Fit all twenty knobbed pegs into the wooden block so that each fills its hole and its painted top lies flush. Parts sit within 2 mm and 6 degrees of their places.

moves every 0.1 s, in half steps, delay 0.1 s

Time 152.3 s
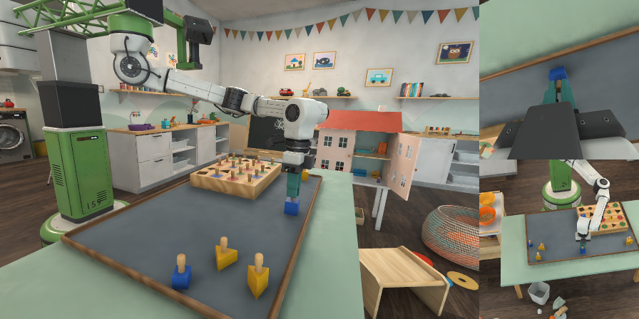C514 R535563394500600500446500416012e491496464

R500462500
R500438500
R495424502e509458509
R479418514500498500500e505456528
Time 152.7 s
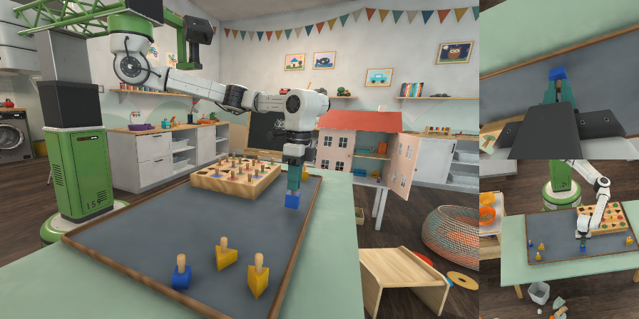C514 R535556394500600500446500416012e492493465

R459424530500496500500e498466549
R438448546502494501500e489484567
R425472555502492501500e481498576
R416490559499492502500e474510581
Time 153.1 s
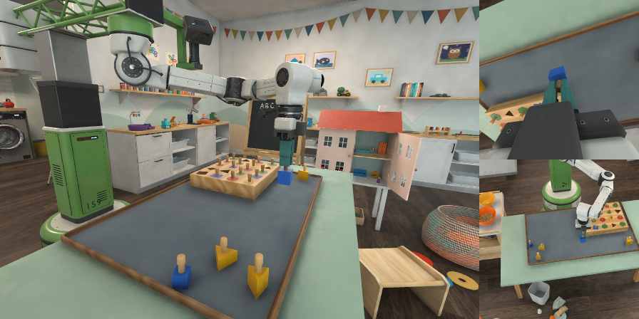C514 R527540400501600500448501415012e491486474

R412498561499494502500e469512581
R412500561501494503500
R415500560501492503500
R415500560501492503500
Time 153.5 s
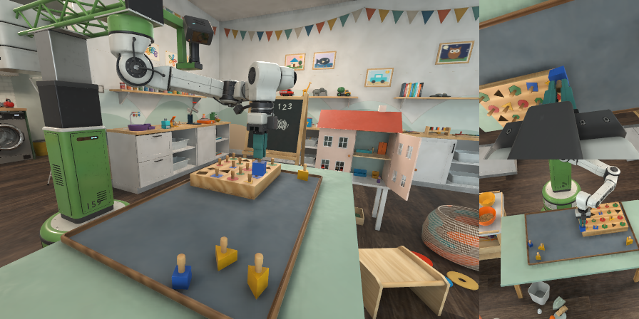C514 R509539413501600500452500412012e485488492

R412502561500492500500e456512567
R412502561500492500500e453510565
R415500560501492503500e454490568
R415500560501492503500e452474567
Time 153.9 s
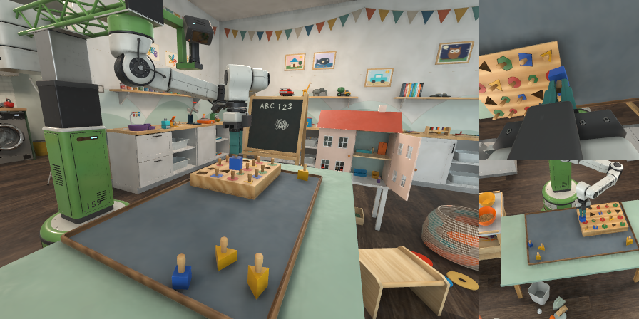C514 R490539426501600500458501409012e476491507

R415502560499492502500e444482565
R413504560499492502500e437500561
R416510559501494503500e432510561
R429522550502494501500
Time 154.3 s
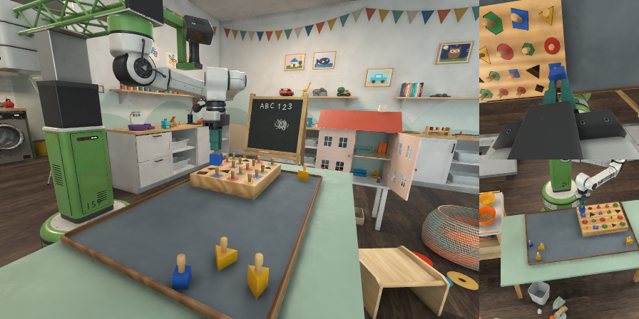C514 R472539439500600500463500407012e464488521

R446532537
R469536519
R489532508
R499522502
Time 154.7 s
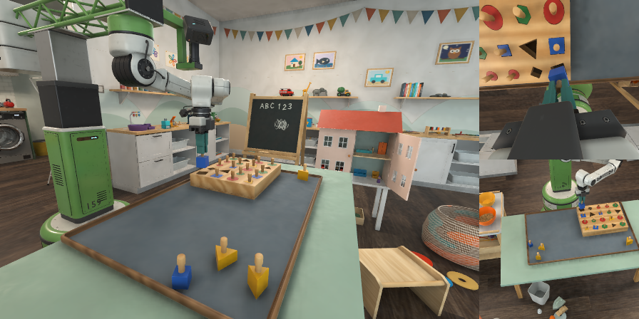C514 R460546447500600501466501406012e453492529

R499512502
hold
hold
hold
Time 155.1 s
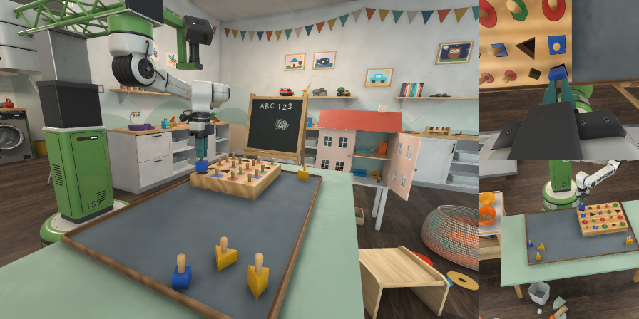C514 R460549448500600501466501406012e451494529

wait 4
R501504498500498500500
R501508498500496500500
R499512497
R498518499
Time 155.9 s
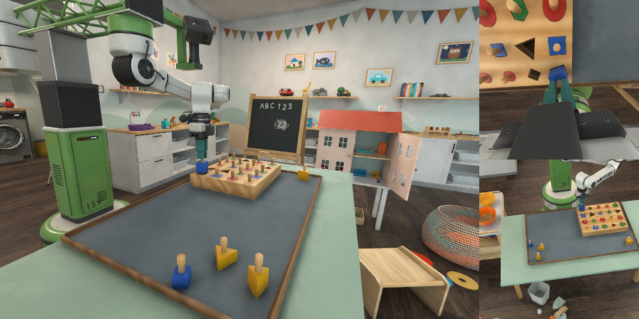C514 R460550447500600501467501406012e452495529

R500526500
R500532500
R500534500
R500534500
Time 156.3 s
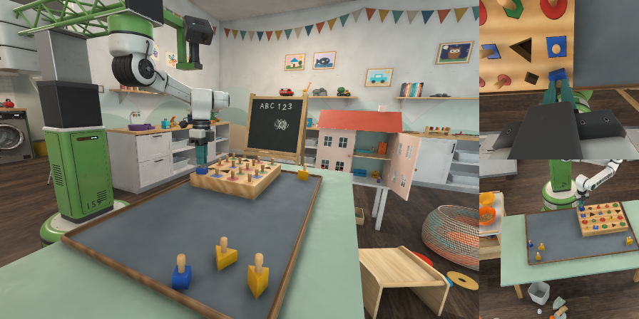C514 R460556447500600501467501406012e450498529

R500526500
R500516500
R500506500
hold
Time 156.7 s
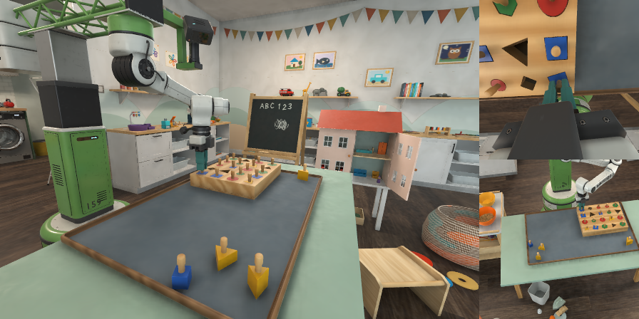C514 R460561447500600501467501406012e449501529

hold
R500504500500500500510
hold
hold
hold
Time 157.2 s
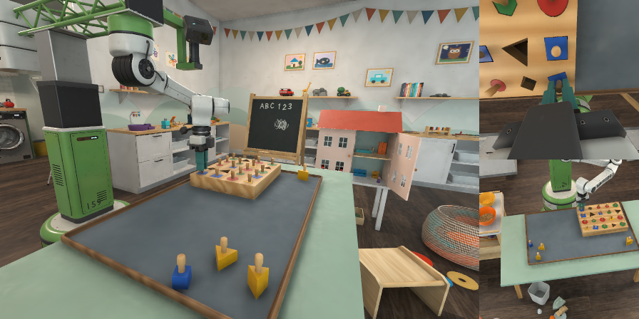C514 R460561447500600500467500406020e448501529

hold
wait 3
R500482500500500500510
R498462499
R500444491500502500500
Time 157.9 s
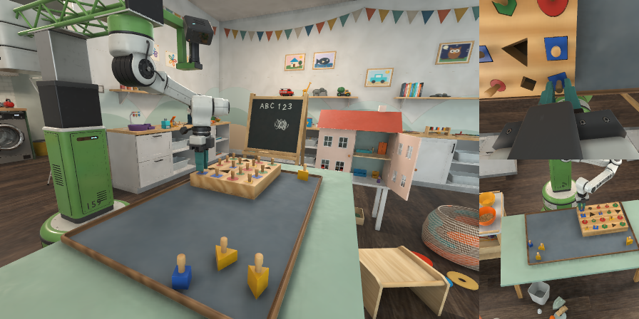C514 R460560447500600501467501406022e449501529

R502436476500504500500e545470479
R506446444500506500500e581476448
R508464413500508500500
R511484397500510500500
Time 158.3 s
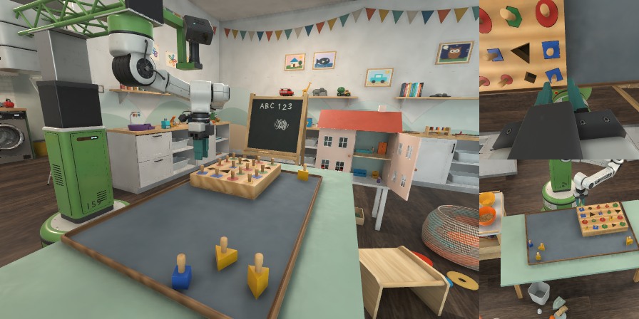C514 R461548442500600500465500406032e459495524

R508494393500510500500
R509500391500510500500
R511500392500510500500
R511500392498510499500e554498384
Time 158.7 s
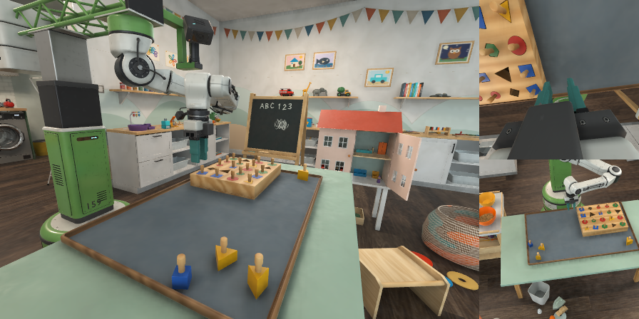C514 R463546419500600501458501409032e479497499

R508500393498510499500e544496390
R510500394498508499500e534496391
R511500392498508499500e525496391
R511498392498510499500e517496393
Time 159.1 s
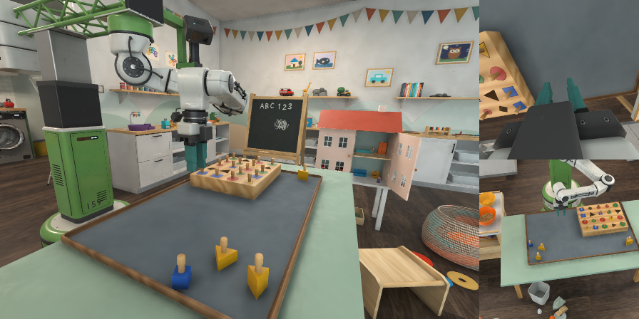C514 R465546396500600501452501412032e489497473

R510498394500510500500e511494397
R512500395500510500500e505490398
R513500393498510499500e499488402
R511500392498510499500e494486403
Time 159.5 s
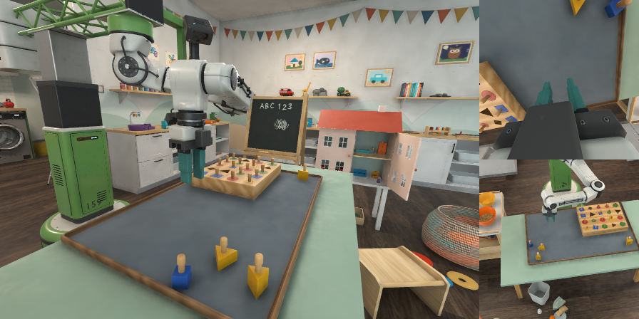C514 R467546372500600501445501416032e492495450

R511500392498510499500e488486405
R512500395498510499500e482484404
R512500395498508499500
R512506402498508499500
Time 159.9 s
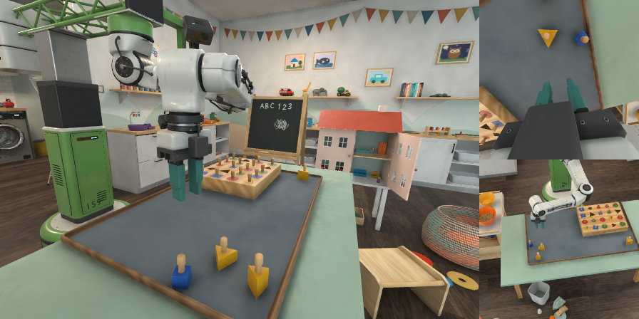C514 R469546349500600501439501420032e489492428

R510512414498510499500
R508518436498510499500
R508522456498510499500
R507522479498508499500
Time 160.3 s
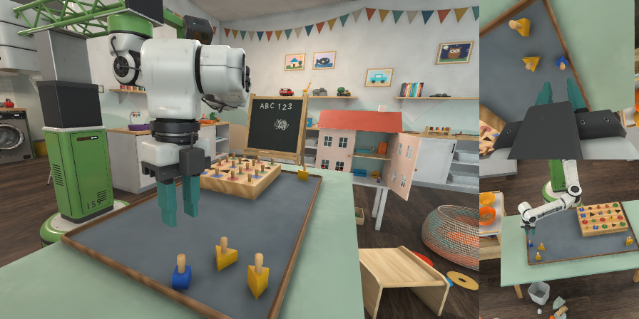C514 R470549330500600501434500425032e482491412

R502516492498506499500
R501508498
hold
hold
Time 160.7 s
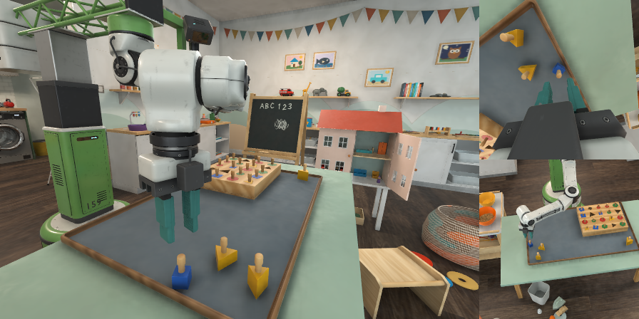C514 R471552327500600500431500428032e481493409

hold
hold
R500514500
R500532500
R499540502e497512501
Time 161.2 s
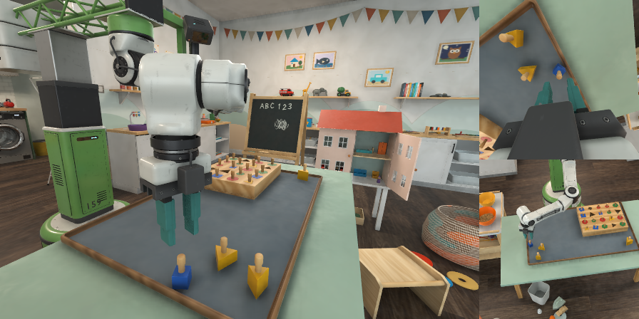C514 R471554327500600500431500428032e481493409

R497538501e496514500
R500536500e494518499
R500538500500500500484e494520499
R500530500
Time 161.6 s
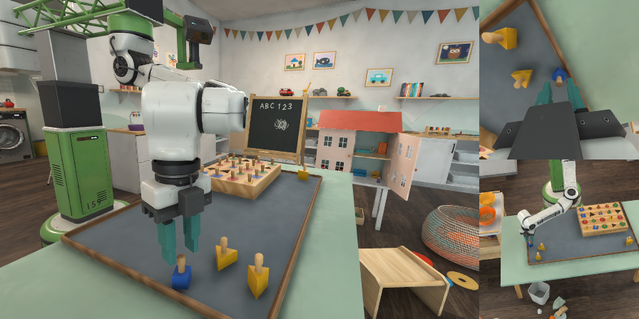C514 R471563327500600500431500428032e480497409

R498518499
R500508500
hold
hold
